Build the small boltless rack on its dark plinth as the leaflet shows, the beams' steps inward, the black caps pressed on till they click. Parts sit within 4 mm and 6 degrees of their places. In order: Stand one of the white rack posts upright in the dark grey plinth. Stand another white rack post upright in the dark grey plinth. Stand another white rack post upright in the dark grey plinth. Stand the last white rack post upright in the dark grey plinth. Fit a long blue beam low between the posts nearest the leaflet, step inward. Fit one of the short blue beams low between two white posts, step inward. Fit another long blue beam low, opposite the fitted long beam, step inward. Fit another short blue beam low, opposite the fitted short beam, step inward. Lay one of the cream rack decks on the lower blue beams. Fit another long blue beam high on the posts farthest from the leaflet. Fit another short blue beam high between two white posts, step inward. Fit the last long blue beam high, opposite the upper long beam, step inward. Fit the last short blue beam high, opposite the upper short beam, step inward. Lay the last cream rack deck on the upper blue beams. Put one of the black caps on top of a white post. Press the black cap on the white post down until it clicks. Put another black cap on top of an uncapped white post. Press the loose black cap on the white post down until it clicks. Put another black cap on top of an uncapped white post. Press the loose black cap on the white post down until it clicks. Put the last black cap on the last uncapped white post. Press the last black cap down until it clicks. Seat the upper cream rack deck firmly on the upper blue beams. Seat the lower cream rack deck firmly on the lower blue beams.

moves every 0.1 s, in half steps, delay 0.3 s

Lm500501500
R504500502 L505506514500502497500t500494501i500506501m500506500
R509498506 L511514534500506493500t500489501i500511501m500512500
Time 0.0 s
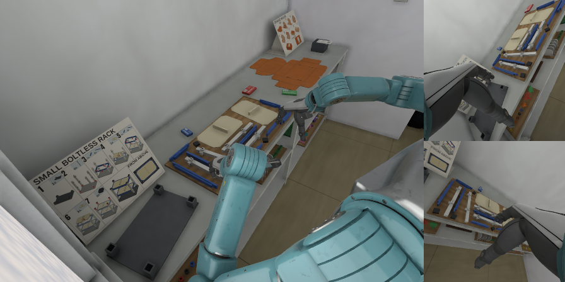C540 R560629414500600500451500587096t515488623i521606624m504606625e642597412 L502636361500600500549500413096t515512623i521394624m504394625e492634288

R522496514500500503500 L523530553501514492500t500489501i500512501m500512500
R535494522 L533548565503520493500t500487500i500512500m500512500
R552492529499502506500 L543546560502528496500t500488500i500511500m500512500
R568490533497502510500 L549530549503534500500t500488500i500511500m500512500
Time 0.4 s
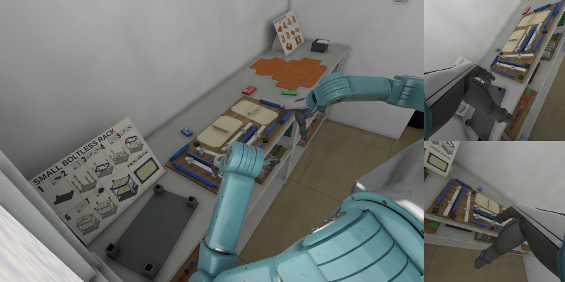C540 R562629415499600500451500587096t515488623i521606624m504606625e644597412 L505639367504600500544498410083t515503624i521405626m504404625e494635291

R585488533493502515500 L549512534502536503500t500487500i500511500m500512500
R598482531488502521500 L543502519501534504500t500488500i500512500m500512500
R606478525487504526500e650462445 L533502509501530504500t500490500i500512500m500512500
R607474520488506531500e652444427 L524508503499526506500t500491500i500512500m500512500
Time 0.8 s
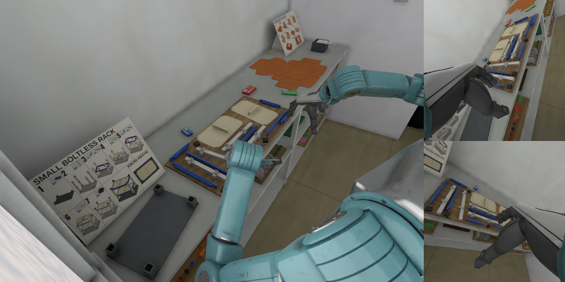C540 R578626423491600496453499588096t515488623i521606624m504606625e663596410 L515646378504600500520499402052t515487624i521420626m504420625e496636296

R601468514489508530500 L513508501501516504500t500491500i500511500m500511500
R593466510491508526500 L506504501t500490500i500506500m500505500
R577472509494510519500 Lt500501500i500502500m500501500
R562484508494512512500 Lt501488497i500510497m500505498
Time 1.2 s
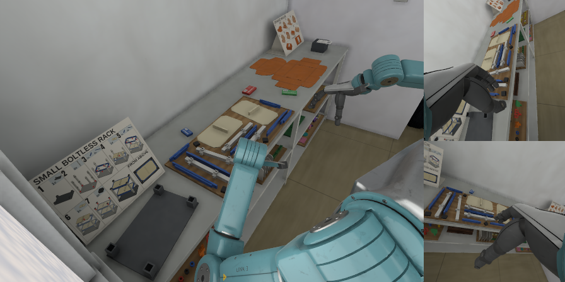C540 R599620426470595489457497590096t515488623i521606624m504606625e693585396 L520647379501600500505500400027t515476625i521434626m504434625e496635298

R545494508493512505500 Lt500498500i500502500m500502500
R527500508496508501500 Lt500490498i500506498m500503499
R513502505497504500500 Lt501482494i499511496m500506498
Lt500498500i500501500m500501500
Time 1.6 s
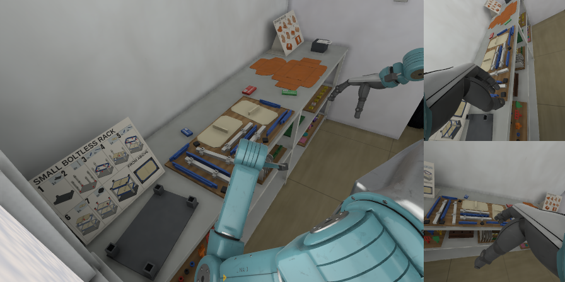C540 R611617428462592488464497593096t515488623i521606624m504606625e705575383 L520647379501600500505500400015t516468624i521440625m504437625e496635297

Lt499506502i500494502m500498501
Lm500496502
hold
B501501499
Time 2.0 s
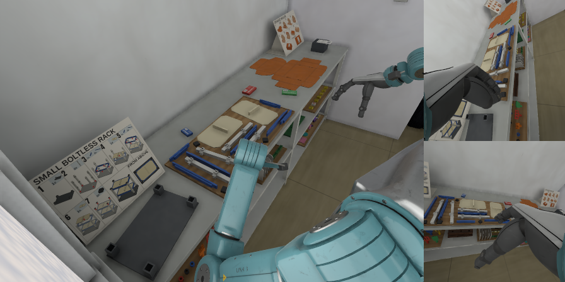C540 R612617428462592488465498594096t515488623i521606624m504606625e706574382 L520647379501600500505500400007t516463623i521442624m504439624e496635297

B507504495
B518510489
R497502502 B530517481
L495504503 B540522475
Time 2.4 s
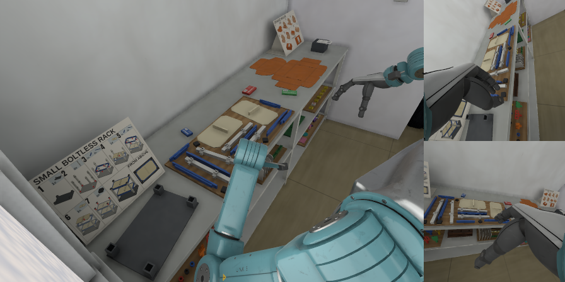C540 R612617428462592488466498594096t515488623i521606624m504606625e705574382 L519647380500600500504500400017t515469624i521437625m504437625e495635298

B548526470
B553529467
B554530466
B552528467
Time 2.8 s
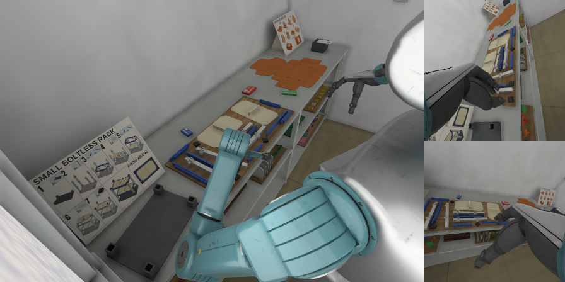C540 R605617437461592491473498596096t515488623i521606624m504606625e695574384 L509647395500600500497500400018t515469624i521437625m504437625e479635316

B547526470
B540522474
B530517480
B519510487
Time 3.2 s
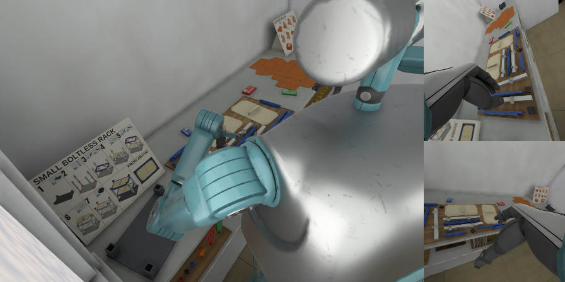C540 R596617450461592494482498598096t515488623i521606624m504606625e681574388 L497647418501600499487500401018t515469624i521437625m504437625e460635342

B508504495
hold
hold
hold
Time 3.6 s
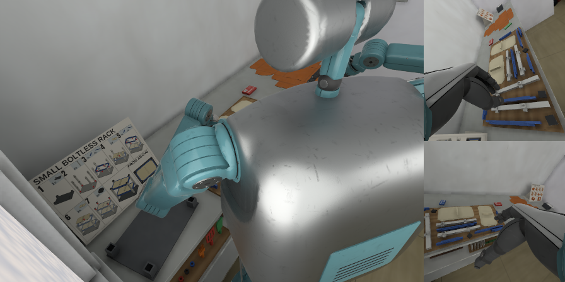C540 R593618456460592496487499599096t515488623i521606624m504606625e676574390 L493647428501600499483499401018t515469624i521437625m504437625e452635353

hold
hold
hold
L501516504500510500500
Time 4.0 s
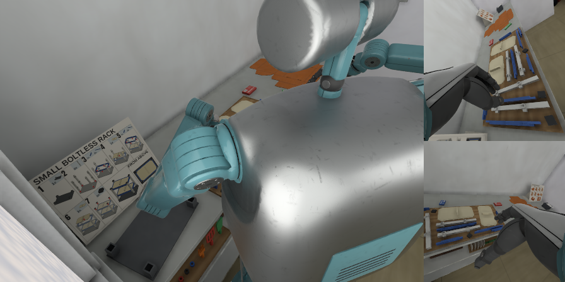C540 R594617455460592496486498599096t515488623i521606624m504606625e676574390 L493647427501600500483500401018t515469624i521437625m504437625e453635353

L500538510500520500500
L500568507500526500500
L500590503501530502500
L500604500501532502500
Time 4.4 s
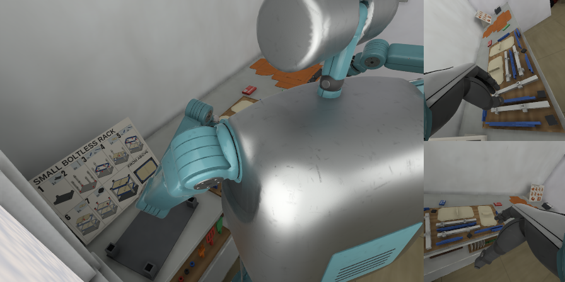C540 R594617455460592496486498599096t515488623i521606624m504606625e676574390 L493652429500600499474500403018t515469624i521437625m504437625e452635352

L499606498500530500500
L499596498500528500500
L500580500502526499500
L500556500502522499500
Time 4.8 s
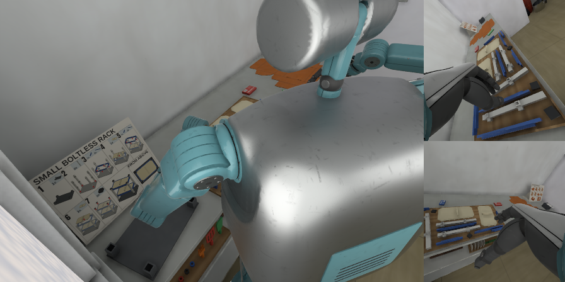C540 R594617455460592496486498599096t515488623i521606624m504606625e676574390 L493671429500600499456499410018t515469624i521437625m504437625e450636345

L499532498500516500500
L500514500
L500506500500504500500
hold
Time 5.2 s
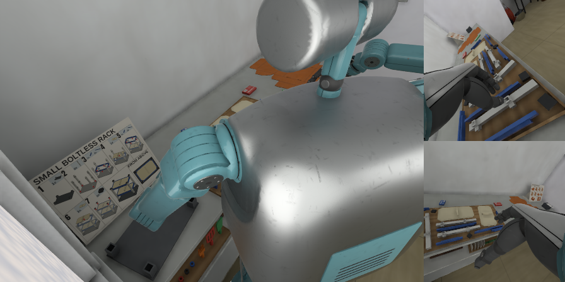C540 R594617455460592496486498599096t515488623i521606624m504606625e676574390 L493684429500600500441499419018t515469624i521437625m504437625e450636345

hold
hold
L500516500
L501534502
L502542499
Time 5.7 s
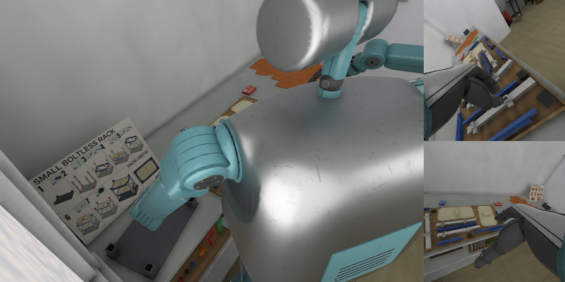C540 R594617455460592496486498599096t515488623i521606624m504606625e676574390 L493684429500600500440500420018t515469624i521437625m504437625e450636345

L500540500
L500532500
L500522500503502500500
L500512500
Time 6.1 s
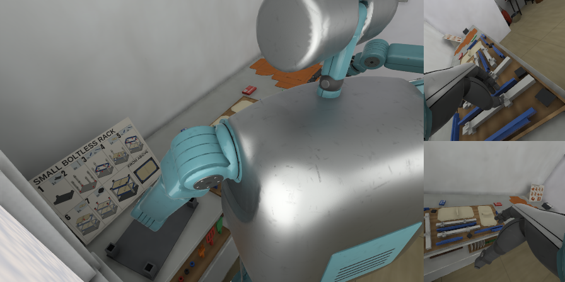C540 R594617455460592496486498599096t515488623i521606624m504606625e676574390 L493691429500600500440500420018t515469624i521437625m504437625e452638344

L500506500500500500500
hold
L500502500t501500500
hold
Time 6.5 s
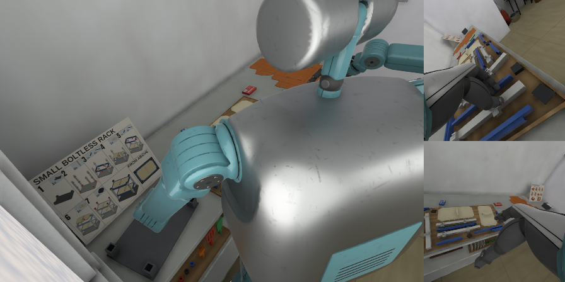C540 R594617455460592496486498599096t515488623i521606624m504606625e676574390 L493695429500600501440500420018t515470624i521437625m504437625e452638344

hold
L500482500t501505500i500496500m500496500
L499460498
L494448499500500497500t500504500
L488454496499502496500t500501500m500499500
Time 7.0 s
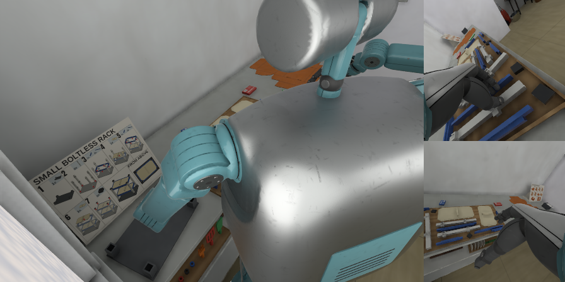C540 R594617455460592496486498599096t515488623i521606624m504606625e676574390 L493694429500600500440500420019t515470624i521436625m504436625e452638344

L475476496499506491500
L468498493499508488500
L475504496
hold
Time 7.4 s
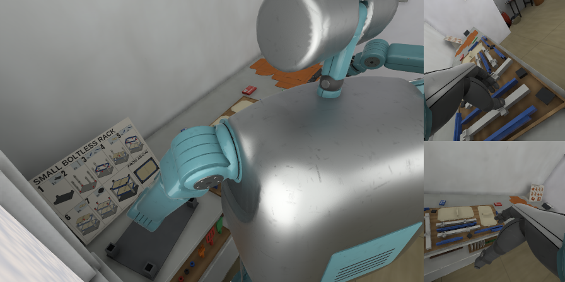C540 R594617455460592496486498599096t515488623i521606624m504606625e676574390 L491685428503600500438502421026t515474624i521433625m504433625e448635344

hold
hold
hold
B502496504
B509486515
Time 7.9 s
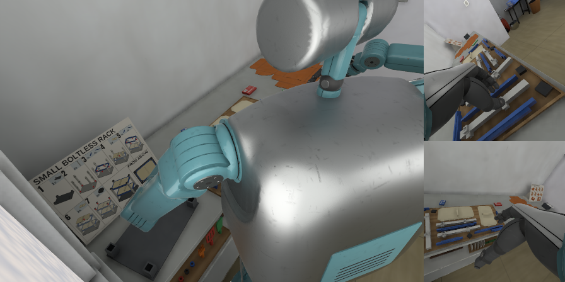C540 R594617455460592496486498599096t515488623i521606624m504606625e676574390 L488686427506600500437504423026t515474624i521433625m504433625e446634343

B518474529
B526464540
B529460544
B526464540
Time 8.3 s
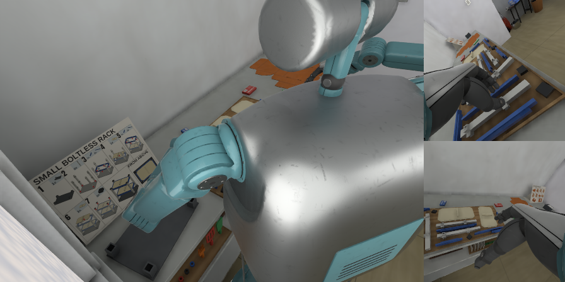C540 R592617461461592495482498598096t515488623i521606624m504606625e678574401 L488686429506600500440504420026t515474624i521433625m504433625e450634343

B518474529
B508488514
hold
hold
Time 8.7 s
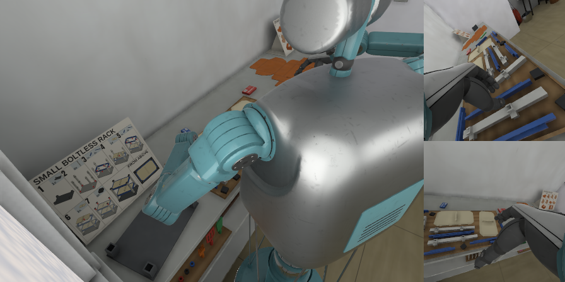C540 R589618482461592489471499596096t515488623i521606624m504606625e680574430 L489686437506600501450504413026t515474624i521433625m504433625e461634346

hold
hold
hold
hold
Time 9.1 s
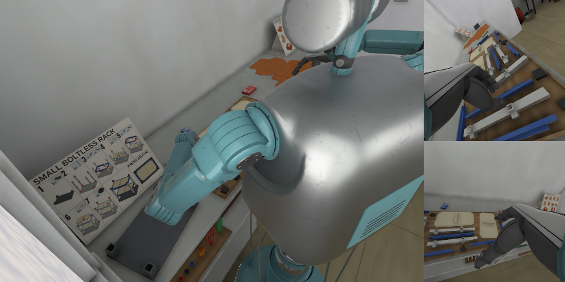C540 R588617481462592490470498595096t515488623i521606624m504606625e680574431 L489686437506600501451504413026t515474624i521433625m504433625e461634346

hold
hold
L484504494501504494500
L465508485501508487500
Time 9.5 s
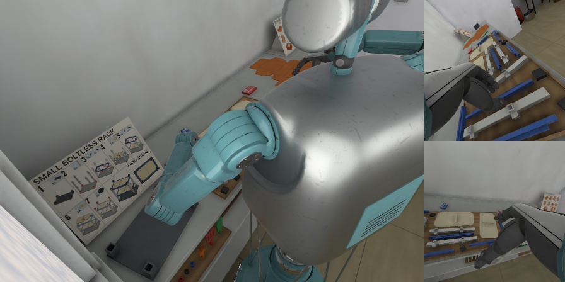C540 R588617482461592490470498595096t515488623i521606624m504606625e680574431 L489686437506600501451504413026t515474624i521433625m504433625e461634346

L448512478501510484500
L443512479503512483500
L456510482502510486500
L473506490500506490500
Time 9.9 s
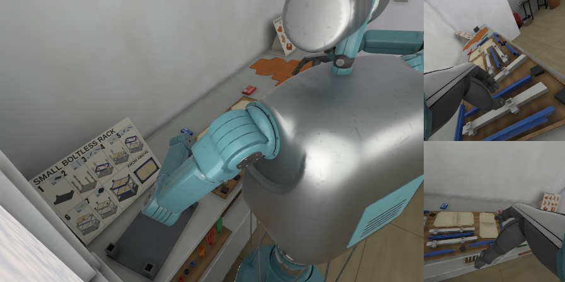C540 R588617482461592490470498595096t515488623i521606624m504606625e680574431 L483687434513599501447508416026t515474624i521433625m504433625e458632345

L487502495500504493500
L494500499
hold
L500500500
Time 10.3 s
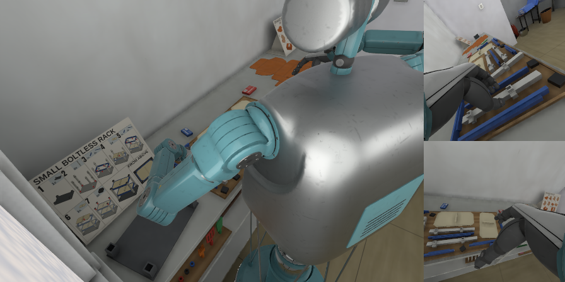C540 R588617482461592490470498595096t515488623i521606624m504606625e680574431 L476689432521598501443513419026t515474624i521433625m504433625e457631344

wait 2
Lt500483499i500484500m500484500
Lt501479497i500482500
Li500483500m500484500
Lm500491500
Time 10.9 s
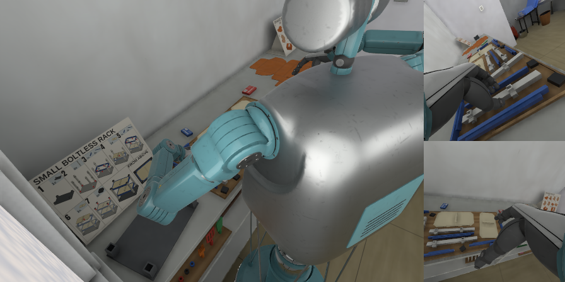C540 R588617482461592490470498595096t515488623i521606624m504606625e680574431 L476689432522598501443514419026t515472624i521430626m504430626e457631344

hold
hold
hold
hold
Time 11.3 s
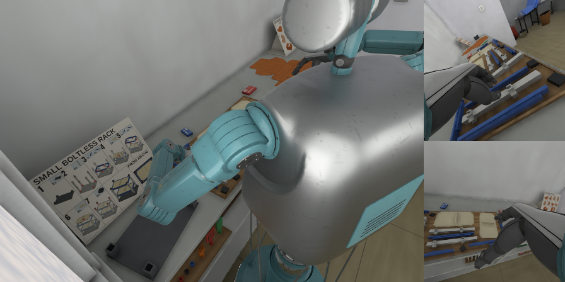C540 R588617482461592490470498595096t515488623i521606624m504606625e680574431 L476689432522598501443514419024t517453622i521414626m504414626e457631344

hold
L498518501
L498534501
L500542500
L500540500
L500532500
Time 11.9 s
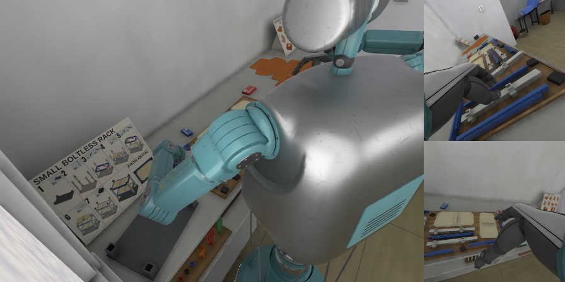C540 R588617482461592490470498595096t515488623i521606624m504606625e680574431 L476692432522598501443514419024t517453621i521414626m504413626e458632345

L498524501
L500514500
L500506500
hold
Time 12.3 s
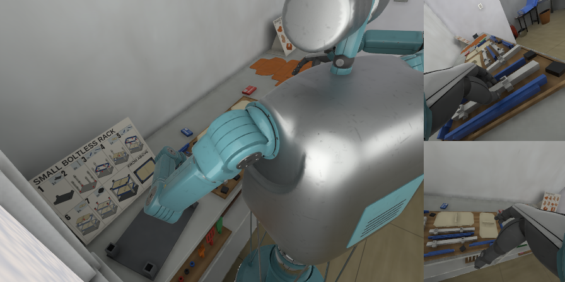C540 R588617482461592490470498595096t515488623i521606624m504606625e680574431 L476699432522598501443514419024t517453621i521414626m504413626e461634347

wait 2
Lt501495498i500506500m500507500
hold
Lt501495498
Lt501496498i500504500m500504499
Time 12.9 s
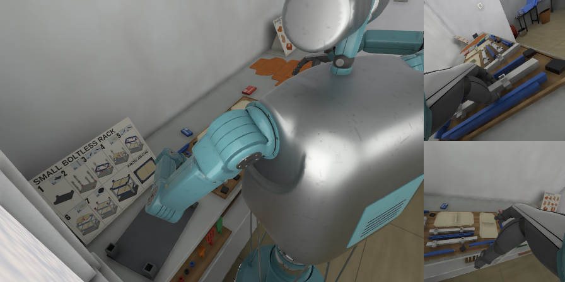C540 R588617482461592490470498595096t515488623i521606624m504606625e680574431 L476700432522598501443514419024t517453621i521414626m504413626e461634348

Lt501494496i500505499m500504498
Lt502492495i500506499m500505498
Lt502490494i501506499m500506498
Lt502487493i501507499
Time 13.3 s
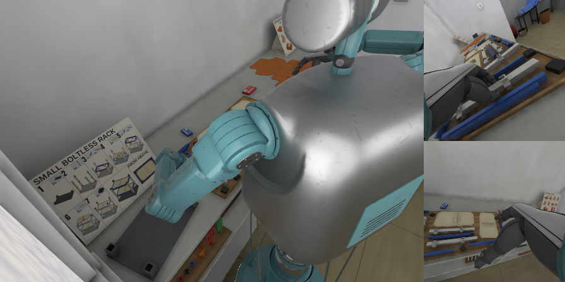C540 R588617482461592490470498595096t515488623i521606624m504606625e680574431 L476700432522598501443514419016t517450620i521418626m504419626e461634348

Lt502485491m500505499
Lt501483490i500508499m500505500
hold
hold
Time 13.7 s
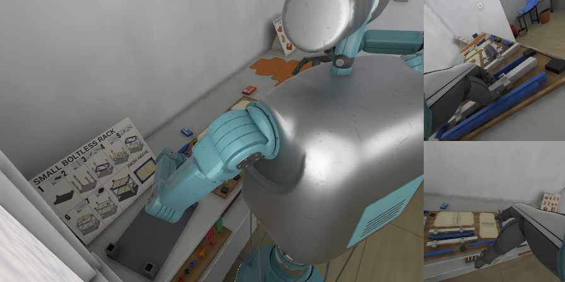C540 R588617482461592490470498595096t515488623i521606624m504606625e680574431 L476700432522598501443513419014t519448619i522419625m504420625e461634348

L500474500501500502500t498502502i499504501m500502500
L499450498502498503500t497503503i499507501m500503500
L495444493504490509500t496504504i499510501m500504499
L495452489508484514500t497501501i499511500m501505499
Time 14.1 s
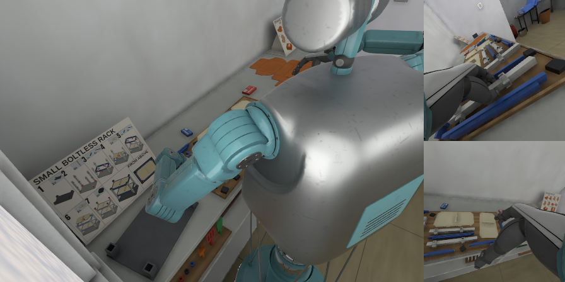C540 R588617482461592490470498595096t515488623i521606624m504606625e680574431 L476700432522598501443513419013t519446618i522417625m504418625e460633347

L496460483511478519500t499495498m501505499
L495466482513476522500t502489494i500504498
L493470480515474524500
L492470479515474524500
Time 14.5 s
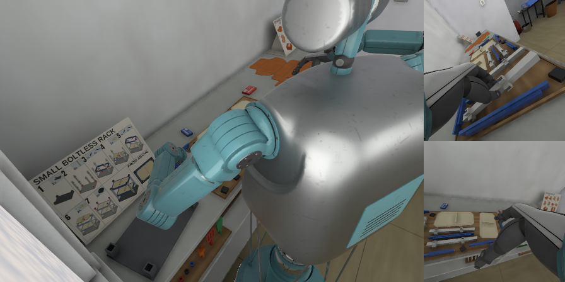C540 R588617482461592490470498595096t515488623i521606624m504606625e680574431 L475689430513599506449512415017t515454623i520423626m504421625e456630337

L491470477515472524500t505491495i501495500m498497500
L490472475513472525500t506488492i501494500m498496500
L486474473511472526500t506486490i502494500m497496500
L482474471511472526500t504487491i501500500m498499500
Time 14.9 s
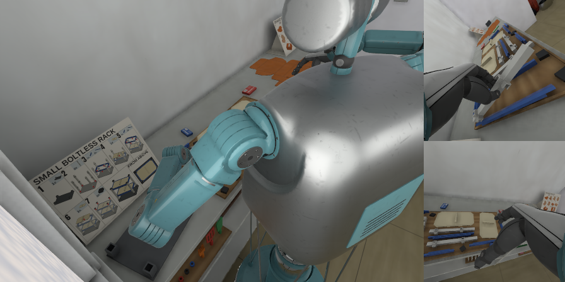C540 R588617482461592490470498595096t515488623i521606624m504606625e680574431 L472682427494598517463514408015t516451621i521421625m505421625e458630325

L481474469511472526500t500492496i500507501m500502500
L481476467510470525500t496497500i500509501m502503500
L479478463508470526500t495507507
L475478461507470527500t497510506
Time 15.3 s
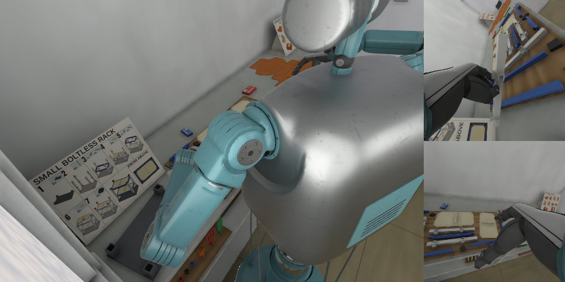C540 R588617482461592490470498595096t515488623i521606624m504606625e680574431 L469676421472593522480517404008t522439612i522414625m502417625e469635315

L471478459507470527500t499508505i500501500
L470480458506470525500t500505502
L468480454506470525500
L465480451506468525500
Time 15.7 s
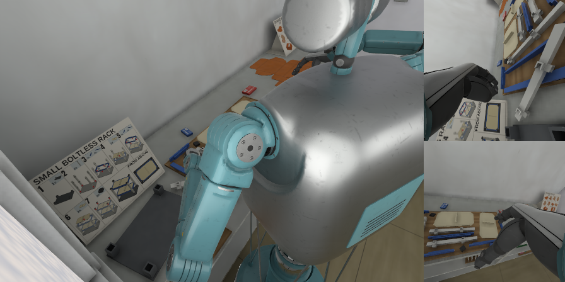C540 R588617482461592490470498595096t515488623i521606624m504606625e680574431 L462671412449584519500522402010t518445618i522421626m504419625e484639307

L461482449503468525500
L457482447500468524500
L455484444499466523500
L453486440498466521500e544500496
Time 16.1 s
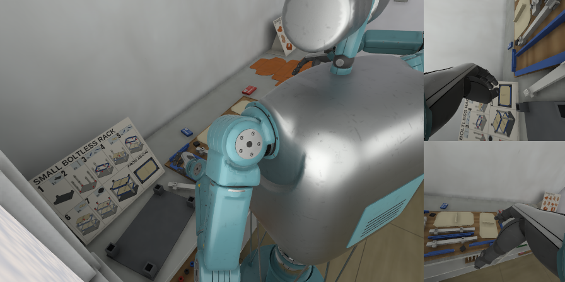C540 R588617482461592490470498595096t515488623i521606624m504606625e680574431 L456666403434575510515527405012t518447619i522421626m504419625e499640302

L448488437497466520500e515496494
L442486436494466519500e505498497
L437488432491466519500e505502504
L436490430489464515500e506504508
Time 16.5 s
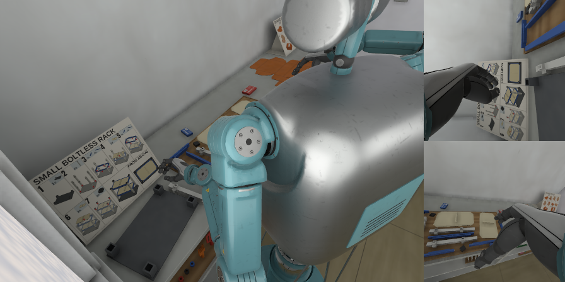C540 R588617482461592490470498595096t515488623i521606624m504606625e680574431 L445663390423563492533529410012t518447619i522421626m504419625e507639301

L435492429485464513500e496506512
L433494430484466512500
L431496431480468509500
L434496434476470507500
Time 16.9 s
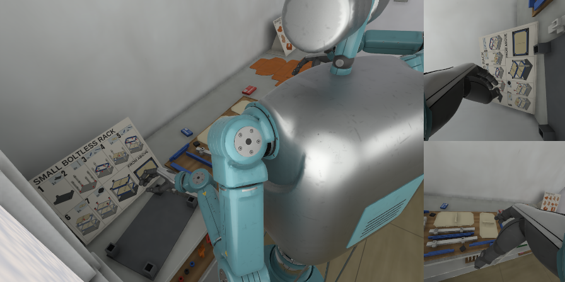C540 R588617482461592490470498595096t515488623i521606624m504606625e680574431 L431660372422551465554528420012t518447619i522421626m504419625e508640302

L437498439472472502500
L442500443471474501500e475512527
L448502451467478499500
L457502460466482497500
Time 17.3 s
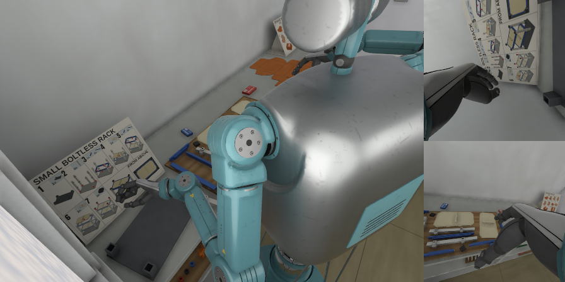C540 R588617482461592490470498595096t515488623i521606624m504606625e680574431 L417659357430539441569519430012t518447619i522421626m504419625e503642305

L466502470470486496500
L477504477475488496500
L485512486480492497500
L491520491489496498500
